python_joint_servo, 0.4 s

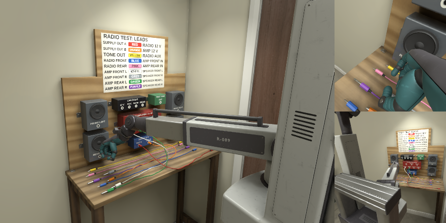R joints -24 85 171 23 -51 1, 698 393 939, -20 35 -92, 92 39 -6, 10, tips 18 27 104, 17 68 105, 6 36 86, -8 32 78, -18 32 70. Torso joints 679. Base. Camera -273 644 1419, 83 -50 -24, -51 -86 2
arm.servo_j([-0.423, 1.485, 0.171, 0.402, -0.888, 0.014])
arm.gripper.move(0.010)
arm.move_thumb(0.018, 0.027, 0.104)
arm.move_index(0.017, 0.068, 0.105)
arm.move_middle(0.006, 0.036, 0.086)
arm.move_ring(-0.008, 0.032, 0.078)
arm.move_little(-0.018, 0.032, 0.070)
torso.move(0.679)
base.move(0.000, 0.000, 0.000)

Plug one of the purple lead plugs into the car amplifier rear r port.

arm.servo_j([-0.431, 1.440, 0.210, 0.567, -0.979, -0.294])
arm.move_thumb(0.018, 0.028, 0.104)
arm.move_ring(-0.009, 0.032, 0.078)
arm.move_little(-0.018, 0.032, 0.071)
